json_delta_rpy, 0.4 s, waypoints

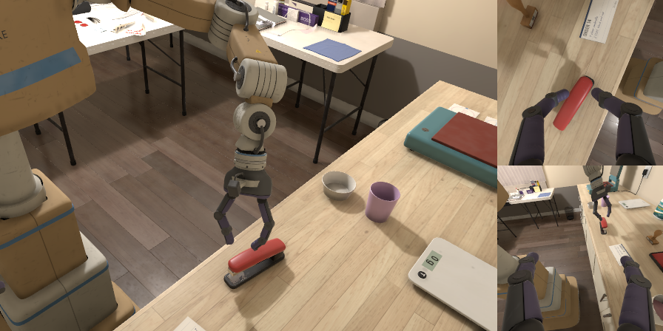R 341 -141 252, 5 89 -46, 99 -11 -12, 126, tips 0 -74 146, 0 74 147. L 506 233 106, 26 -33 -90, -90 -42 -11, 35, tips 0 26 146, 0 -25 147. Camera 836 -174 701, -50 61 -62, 74 67 7

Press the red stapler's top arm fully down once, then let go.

{"right": {"position": {"x": 0.1, "y": 0.1, "z": 0.0}}, "left": {"position": {"x": 3.2, "y": -3.8, "z": -8.0}, "rotation": {"roll": 0.0, "pitch": -0.1, "yaw": 0.0}, "grip": 0.14, "thumb": {"thumb_x": 0.0, "thumb_y": -9.2, "thumb_z": 0.0}, "index": {"index_x": 0.0, "index_y": 9.5, "index_z": 0.0}}}
